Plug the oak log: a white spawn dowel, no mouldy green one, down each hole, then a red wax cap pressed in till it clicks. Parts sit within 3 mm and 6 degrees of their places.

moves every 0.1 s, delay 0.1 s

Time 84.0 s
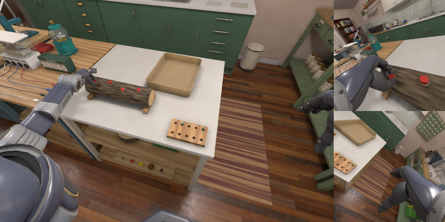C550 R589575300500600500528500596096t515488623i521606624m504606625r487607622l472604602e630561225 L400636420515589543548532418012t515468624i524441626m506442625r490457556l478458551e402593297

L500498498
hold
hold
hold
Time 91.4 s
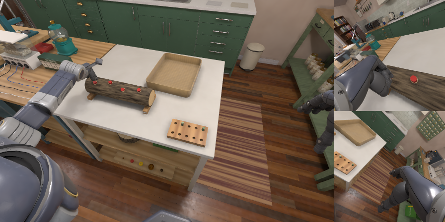C550 R589575300500600500528500596096t515488623i521606624m504606625r487607622l472604602e630561225 L408628417509595529545522413000t521456580i517452624m506456575r490459566l478462560e401586301

L528500503489503504500
L522503502491502503500
L514506501493501502500
L508508501495501502500
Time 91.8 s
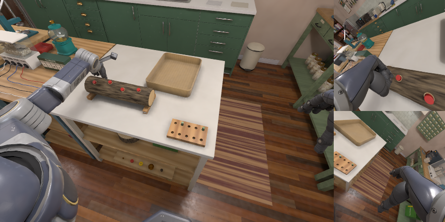C550 R589575300500600500528500596096t515488623i521606624m504606625r487607622l472604602e630561225 L420628418504599512540509409000t521456580i517452624m506456575r490459566l478462560e408580311

L503508500
L501508500
L500509499500500500500
L500509499
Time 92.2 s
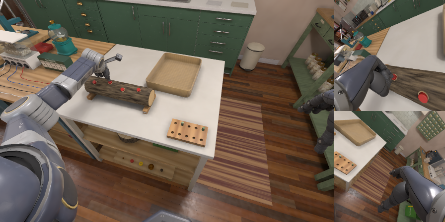C550 R589575300500600500528500596096t515488623i521606624m504606625r487607622l472604602e630561225 L422632418502600507539506408000t521456580i517452624m506456575r490459566l478462560e411580313

L500512499
L500516499
L501519499
L501522498
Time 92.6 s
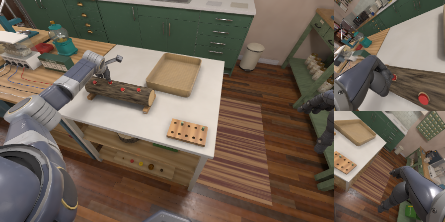C549 R589575301500600500528500596096t515488623i521606624m504606625r487607622l472604602e630561226 L422633420502600509539507408000t521456580i518455624m506456575r490459566l478462560e412581315

hold
L502521497
L501511496i499495502
L501500495e496495499
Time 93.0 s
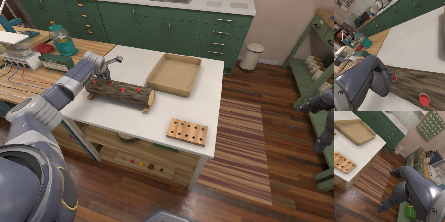C549 R589575301500600500528500596096t515488623i521606624m504606625r487607622l472604602e630561227 L422633421502600509539508408000t521456580i518455623m506456575r490459566l478462560e412581315

L500490496i499495502
L500482497
L499484496i500499500
L500492497i500502499
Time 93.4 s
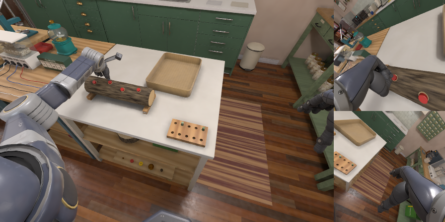C550 R589575300500600500528500596096t515488623i521606624m504606625r487607622l472604602e630561224 L423629418502600507539505408000t521456580i517450625m506456575r490459566l478462560e410578313

L500498498
hold
hold
hold
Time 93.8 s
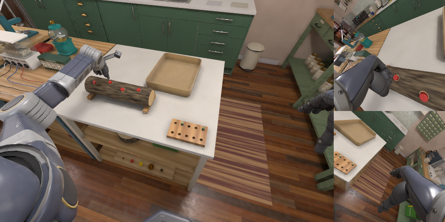C550 R589575300500600500528500596096t515488623i521606624m504606625r487607622l472604602e630561225 L422628418502600507539506408000t521456580i517452624m506456575r490459566l478462560e410578313

L506498492504500499500
L512497484509501497500
L517499477514501496500
L521503474516501495500
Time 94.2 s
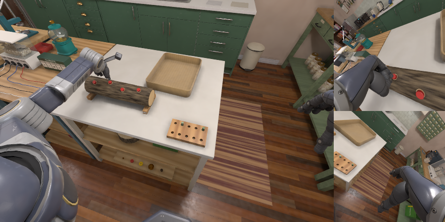C550 R589575300500600500528500596096t515488623i521606624m504606625r487607622l472604602e630561225 L425627415504599513539511409000t521456580i517452624m506456575r490459566l478462560e406581309

L523506474517501495500e489531466
L524508476516502495500
L522509481514502496500
L517510486512501496500
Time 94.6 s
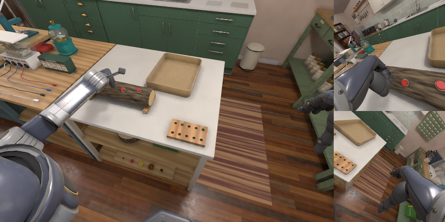C550 R589575300500600500528500596096t515488623i521606624m504606625r487607622l472604602e630561225 L436630404513591539539532414000t521456580i517452624m506456575r490459566l478462560e402599291

L511509492509500497500
L506509497506500498500
L504509501
L502508504501500500500
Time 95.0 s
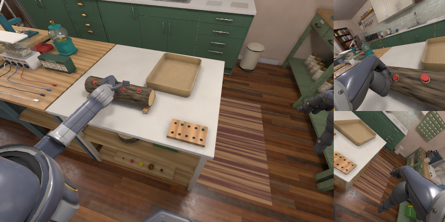C550 R589575300500600500528500596096t515488623i521606624m504606625r487607622l472604602e630561225 L441634402516585550540541418000t521456580i517452624m506456575r490459566l478462560e406607285

L501507504
L501507504i499497501e502500504
L502510504i499496502e502500505
L502514505i499496502
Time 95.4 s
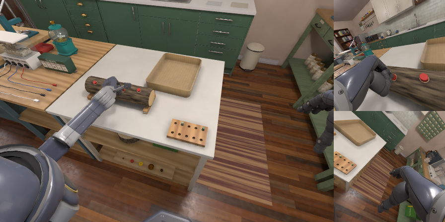C550 R589575300500600500528500596096t515488623i521606624m504606625r487607622l472604602e630561226 L441636405516584551540542418000t521456580i518454623m506456575r490459566l478462560e406608287

L503517507i500497501
L504519508
L504520507i499496502
L505519504
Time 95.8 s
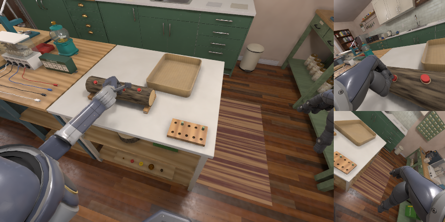C549 R589575301500600500528500596096t515488623i521606624m504606625r487607622l472604602e630561228 L441636407516584553540543419000t521456580i518458622m506456575r490459566l478462560e407608290

L504510499i499494503
L501500494i499493502
L499492492i499494502
L498485490e490493494
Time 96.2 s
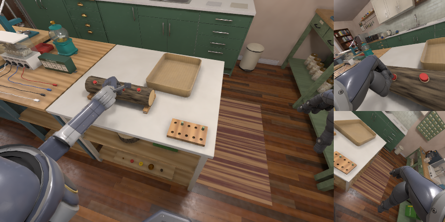C550 R589575301500600500528500596096t515488623i521606624m504606625r487607622l472604602e630561225 L441635403516585551540541418000t521456580i517453624m506456575r490459566l478462560e406607286

L497486490i500501500
Li500502499
Li500502499
L500500500
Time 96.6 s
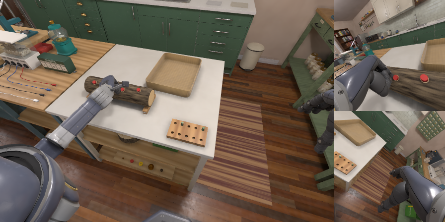C550 R589575300500600500528500596096t515488623i521606624m504606625r487607622l472604602e630561225 L440631401516585551540541418000t521456580i517452625m506456575r490459566l478462560e404606285

hold
Li500498501
L499499499
L499499499
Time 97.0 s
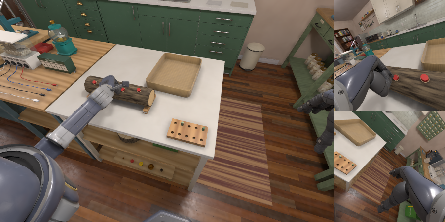C550 R589575300500600500528500596096t515488623i521606624m504606625r487607622l472604602e630561225 L440631401516585550540541418000t521456580i518454624m506456575r490459566l478462560e404606284

hold
hold
hold
L507496499498502502500
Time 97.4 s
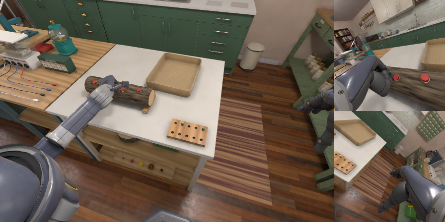C550 R589575300500600500528500596096t515488623i521606624m504606625r487607622l472604602e630561225 L440631401516585550540541418000t521456580i518452625m506456575r490459566l478462560e404606285

L516492498495504503500
L524491498492506505500
L530493499491507506500e500476528
L532495500490507506500
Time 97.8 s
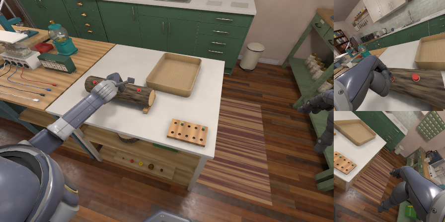C550 R589575300500600500528500596096t515488623i521606624m504606625r487607622l472604602e630561225 L448629401514590542532536412000t521456580i518452625m506456575r490459566l478462560e403601290

L531497501490507506500
L528500501492507505500
L522503502493506504500
L514505502495504503500
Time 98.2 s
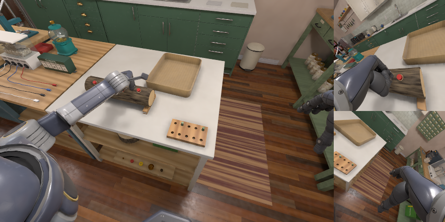C550 R589575300500600500528500596096t515488623i521606624m504606625r487607622l472604602e630561225 L461629401510596528519526405000t521456580i518452625m506456575r490459566l478462560e406593302

L507506502497502503500
L503508501
L501508501
L500509501e502500502
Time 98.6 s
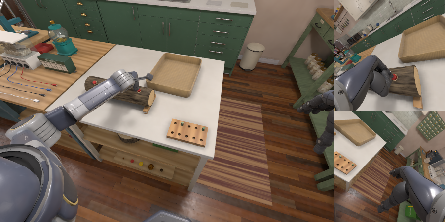C550 R589575300500600500528500596096t515488623i521606624m504606625r487607622l472604602e630561225 L464633401507597523516522404000t521456580i518452625m506456575r490459566l478462560e409591306

L500509501e502500502
L500512501499500500500e503504501
L500516501i499498501e504506500
L500519502i499497501
